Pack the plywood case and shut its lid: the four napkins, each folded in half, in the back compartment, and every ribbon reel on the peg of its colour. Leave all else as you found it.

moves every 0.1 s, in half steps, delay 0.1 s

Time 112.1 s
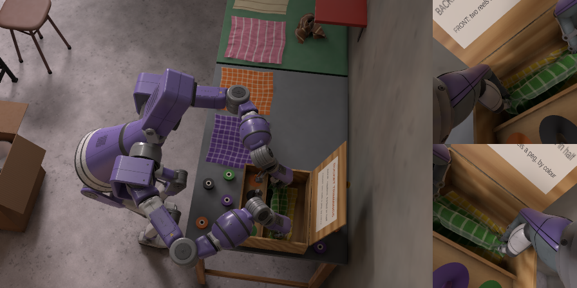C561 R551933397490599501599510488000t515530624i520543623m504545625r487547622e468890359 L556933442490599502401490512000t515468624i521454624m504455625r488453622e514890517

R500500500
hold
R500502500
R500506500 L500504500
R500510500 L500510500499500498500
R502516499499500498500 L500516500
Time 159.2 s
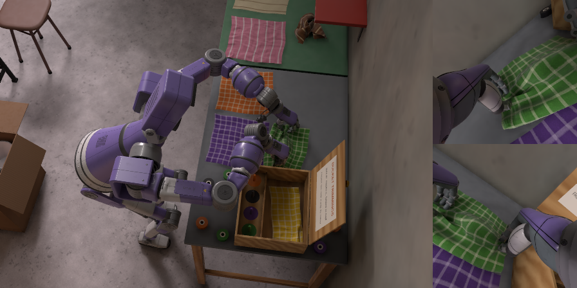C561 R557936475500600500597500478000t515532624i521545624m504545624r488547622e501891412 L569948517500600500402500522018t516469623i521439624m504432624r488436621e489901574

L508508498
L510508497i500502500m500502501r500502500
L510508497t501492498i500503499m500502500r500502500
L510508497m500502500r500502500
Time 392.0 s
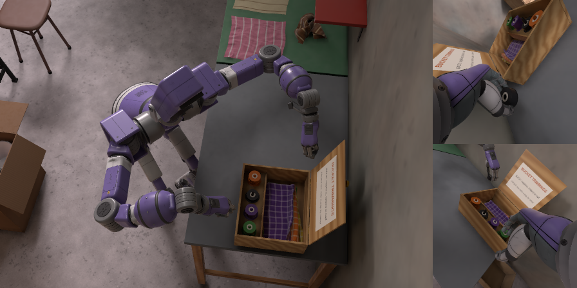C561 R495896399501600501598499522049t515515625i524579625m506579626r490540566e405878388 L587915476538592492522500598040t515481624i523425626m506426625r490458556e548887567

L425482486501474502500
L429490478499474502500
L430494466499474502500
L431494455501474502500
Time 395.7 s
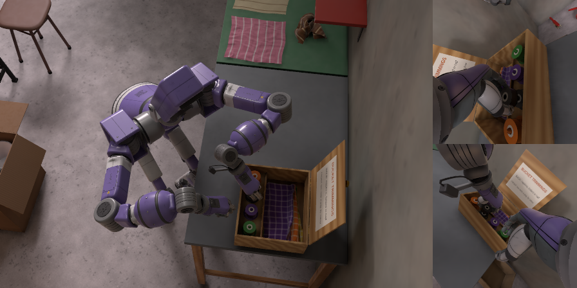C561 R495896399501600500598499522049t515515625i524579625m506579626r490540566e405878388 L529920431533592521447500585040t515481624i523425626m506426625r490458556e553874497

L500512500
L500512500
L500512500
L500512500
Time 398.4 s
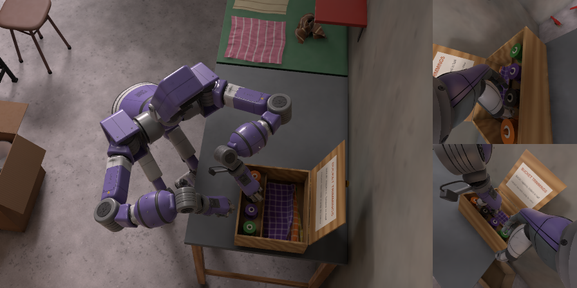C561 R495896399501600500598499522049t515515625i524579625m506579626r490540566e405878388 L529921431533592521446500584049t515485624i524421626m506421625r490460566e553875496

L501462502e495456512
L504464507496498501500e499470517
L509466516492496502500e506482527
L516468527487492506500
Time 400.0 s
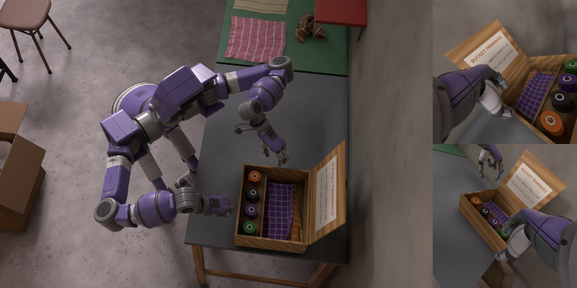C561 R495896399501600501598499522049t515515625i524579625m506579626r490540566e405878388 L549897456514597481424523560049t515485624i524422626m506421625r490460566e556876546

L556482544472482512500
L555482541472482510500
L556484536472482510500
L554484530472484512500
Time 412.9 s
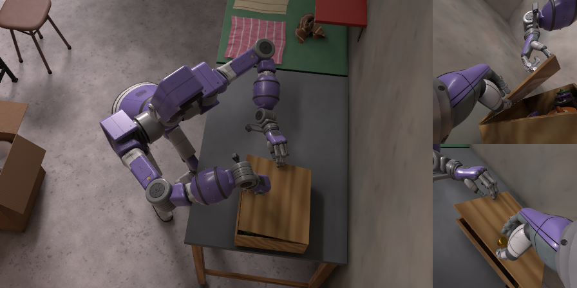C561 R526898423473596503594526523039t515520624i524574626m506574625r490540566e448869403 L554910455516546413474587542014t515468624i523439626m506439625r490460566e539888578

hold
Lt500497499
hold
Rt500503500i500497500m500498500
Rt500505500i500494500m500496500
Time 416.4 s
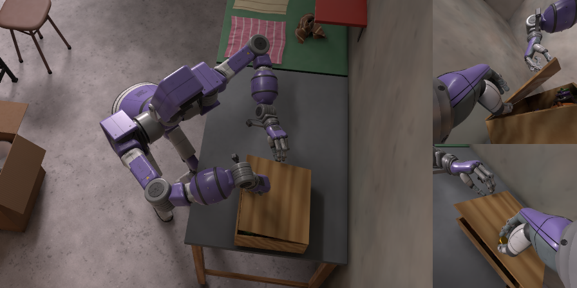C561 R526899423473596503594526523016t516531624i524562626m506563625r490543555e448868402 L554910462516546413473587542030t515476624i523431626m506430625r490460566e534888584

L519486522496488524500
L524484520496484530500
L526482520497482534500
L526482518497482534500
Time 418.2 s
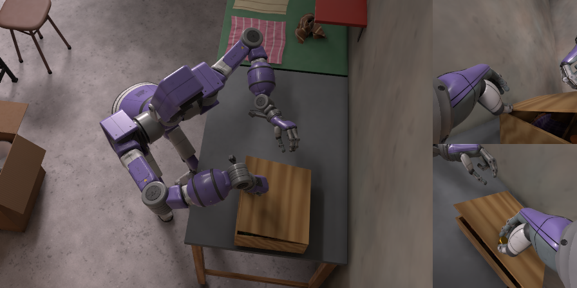C561 R525901423477597503595522523016t516531624i525562626m506563625r490543555e444870400 L563905469516548414437572529030t515476624i523431626m506430625r490460566e527884589

R496510501498500494500
R496510499500500494500
R496512499501500496500
R496512501501500496500
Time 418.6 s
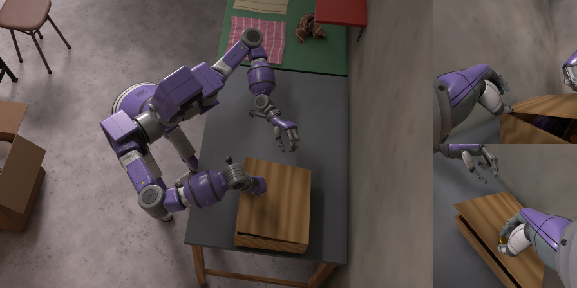C561 R525904423481598502596518522016t516531624i525562626m506563625r490543555e442872398 L563905469516548414437572529030t515476624i523431626m506430625r490460566e527884589

R496512501498500494500
R496510501498500494500
R496510499498500494500
R496512501500500494500
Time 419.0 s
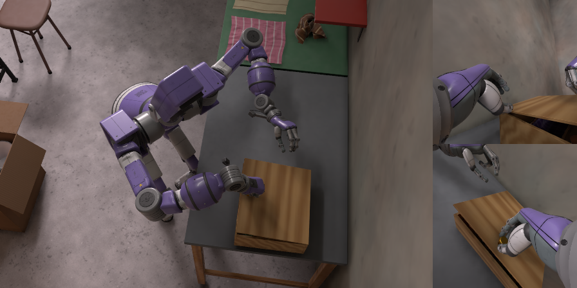C561 R524906423485599501596514522016t516531624i525562626m506563625r490543555e439874396 L563905469516548414437572529030t515476624i523431626m506430625r490460566e527884589

R496512501500500494500
R496510501
R498510501499498496500
R496512501498500494500
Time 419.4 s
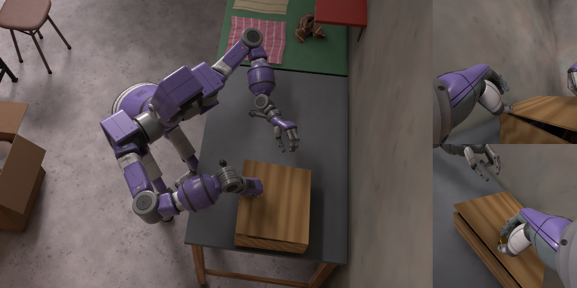C561 R523909423489599501597510522016t516531624i525562626m506563625r490543555e437877395 L563905469516548414437572529030t515476624i523431626m506430625r490460566e527884589

R496512499498500494500
R498510501500500494500
R498510501
R498510501498500494500
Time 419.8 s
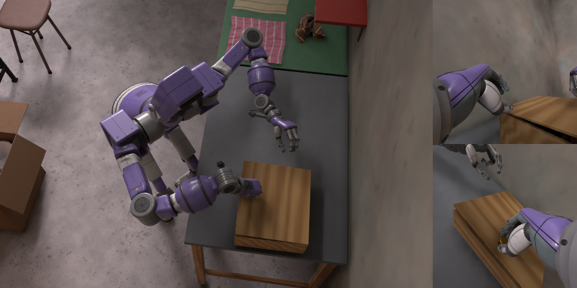C561 R523911423493600500597507522016t516531624i524562626m506563625r490543555e434879393 L563905469516548414437572529030t515476624i523431626m506430625r490460566e527884589

R498510501
R498508499499500496500
R498508501501500496500
R498506501
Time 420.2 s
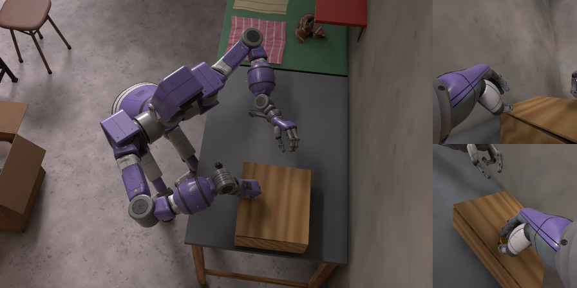C561 R522913423496600500597504522016t516531624i525562626m506563625r490543555e432880393 L563905469516548414437572529030t515476624i523431626m506430625r490460566e527884589

R500504500499500498500
R500504500499500498500
R498504501
R500504500499500498500
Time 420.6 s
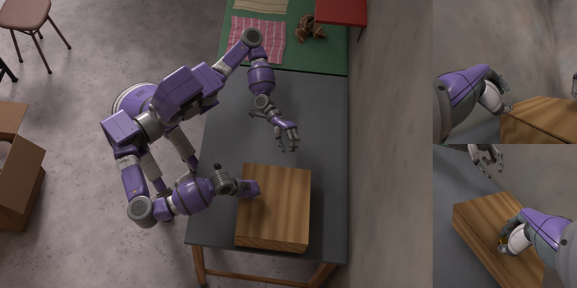C561 R522914423499600500597502522016t516531624i524561626m506563625r490543555e431882392 L563905469516548414437572529030t515476624i523431626m506430625r490460566e527884589

R500504500499500498500
R498504501
R500504500499500498500
hold
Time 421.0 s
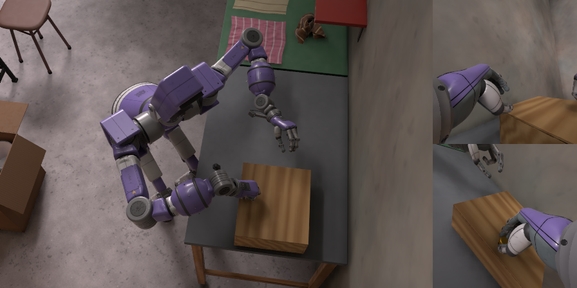C561 R522915423500600500598500522016t516531624i524561626m506563625r490543555e430882392 L563905469516548414437572529030t515476624i523431626m506430625r490460566e527884589

hold
Rt501510497i498495498m500496498
Rt500503499i499498499m500499499
Rt500499500i500501500m500501500
Rt500499500i501501500m500501500
Rt500498500i500502500m500502500
Rt500498500i500502500m500503500
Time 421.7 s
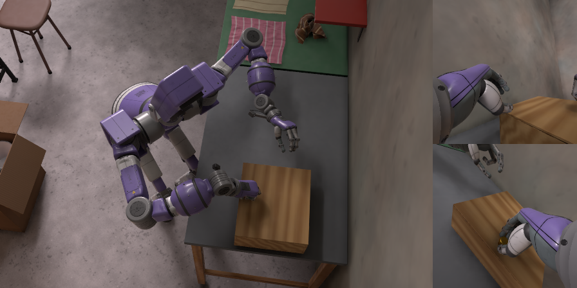C561 R522915423501600499597500522019t516529624i524563626m506564625r490543555e430882392 L563905469516548414437572529030t515476624i523431626m506430625r490460566e527884589

Rt500495500i500507500m500506500r500499502
Rt500489500i500512500m500511500r500499505
Rt500491500m500509500r500497506
Ri499506500r500498507
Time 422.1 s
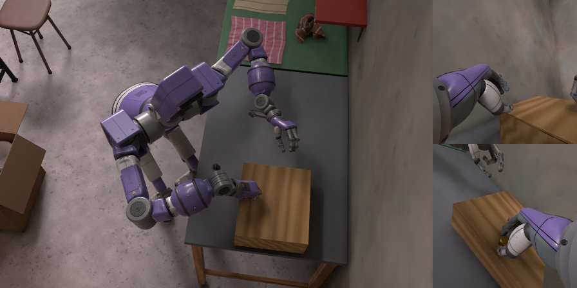C561 R522916423500600499597500522031t515524624i525569626m506570625r490542557e430883392 L563905469516548414437572529030t515476624i523431626m506430625r490460566e527884589

Rr500499505
Rr500500504
hold
hold
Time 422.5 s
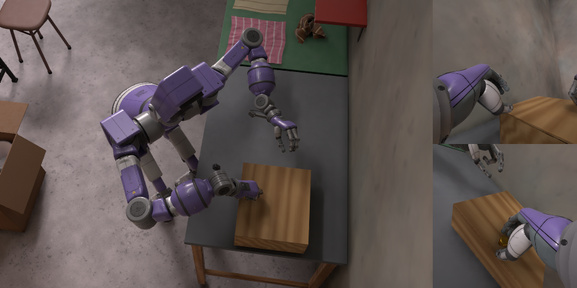C561 R522916423500600499597500522042t515518624i524575625m506576625r490540565e430883392 L563905469516548414437572529030t515476624i523431626m506430625r490460566e527884589

hold
hold
Rr500500501
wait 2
R500494500t500494500i500506500m500506500 Lt500506500i500494500m500494500
R498486501t500489500i500511500m500511500 Lt500511500i500488500m500489500
R498474501t500487500i500513500m500513500 Lt500516500i500484500m500484500
R499468498 Lt500513500i500487499
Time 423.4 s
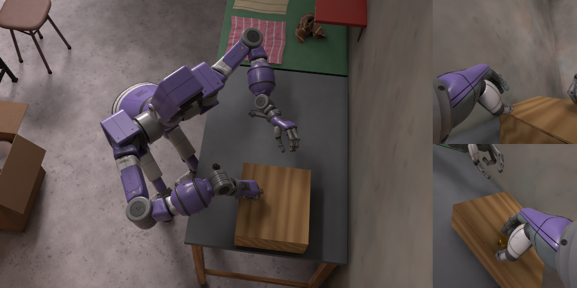C561 R522914423501600499597500522052t515514624i524581626m506581625r490540566e430882392 L563905469516548414437572529040t515480624i523426626m506425625r490460566e527884589

R500466500
R498464501 Li500497500
R494462500e494474502 Lm500499500
R489464497
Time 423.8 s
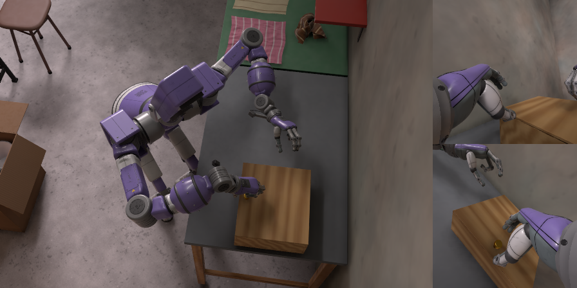C561 R522907423501600499597500522070t515505624i524589626m507589625r490540566e431879392 L563905469516548414437572529064t515493624i524413625m506414625r490460566e527884589

R481462493
R476462490
R474464491
R476466490
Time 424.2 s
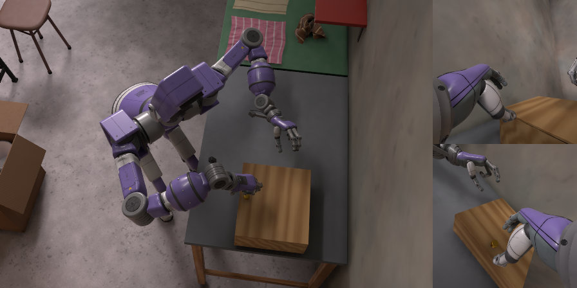C561 R518899422501600499597500522070t515504624i524589626m507589625r490540566e428874392 L563905469516548414437572529065t515493624i524413626m506413625r490460566e527884589

R481474493
R486484496
R493494498
hold
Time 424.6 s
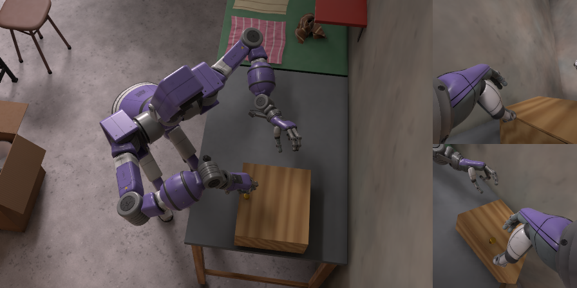C561 R514893420501600499598499522070t515504624i524589626m507589625r490540566e425872392 L563905469516548414437572529065t515493624i524413626m506413625r490460566e527884589

hold
hold
B496500500
B485500500
B469500500
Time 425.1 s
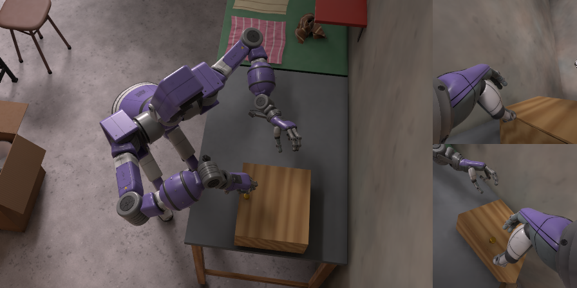C561 R514893420500600499597500522070t515504624i524589626m507589625r490540566e425872392 L563905469516549414437572529065t515493624i524413626m506413625r490460566e527884590

B454500500
B446500500
B443500500
B449500500
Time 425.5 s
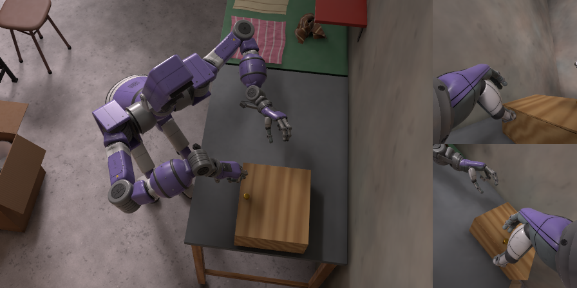C561 R503893434500600499597500522070t515504624i524589626m507589625r490540566e414872405 L552905483516548414437572529065t515493624i524413626m506413625r490460566e516884603

B460500500
B474500500
hold
hold
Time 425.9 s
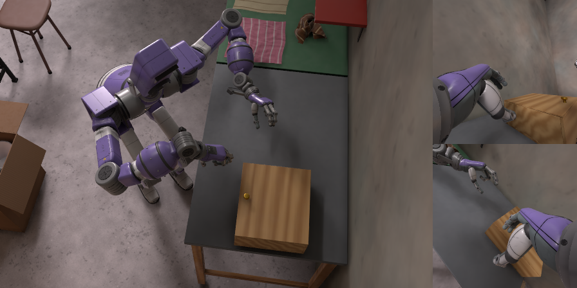C561 R491893449501600499597499522070t515504624i524589626m507589625r490540566e403872419 L540904498516548414437572529065t515493624i524413626m506413625r490460566e505884617

hold
hold
hold
hold
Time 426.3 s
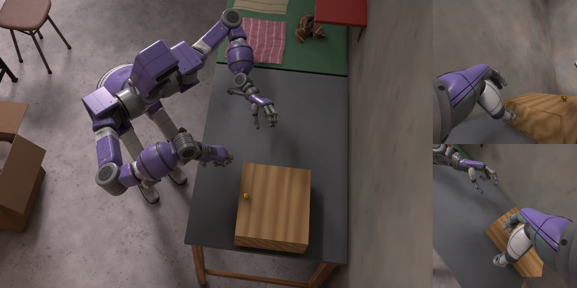C561 R492893448500600499597500522070t515504624i524589626m507589625r490540566e403872419 L541905497516548414437572529065t515493624i524413626m506413625r490460566e505884617

hold
hold
hold
hold
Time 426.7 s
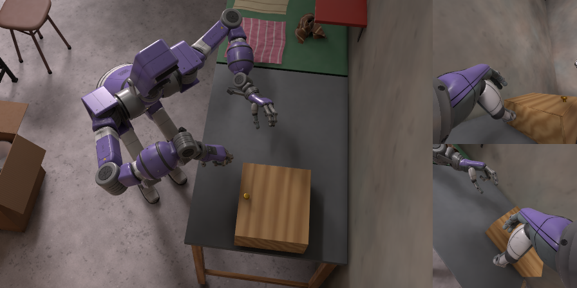C561 R492893448501600499597500522070t515504624i524589626m507589625r490540566e403872419 L541905497516548414437572529065t515493624i524413626m506413625r490460566e505884617

hold
hold
hold
hold
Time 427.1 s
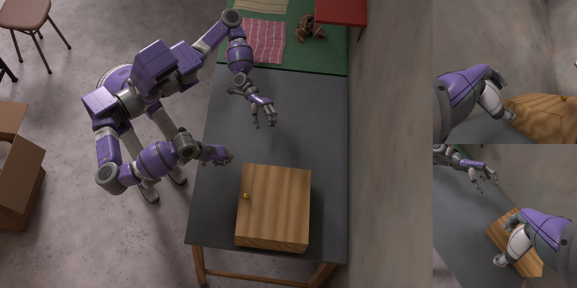C561 R492893448501600499597500522070t515504624i524589626m507589625r490540566e403872419 L541905497516548414437572529065t515493624i524413626m506413625r490460566e505884617

done
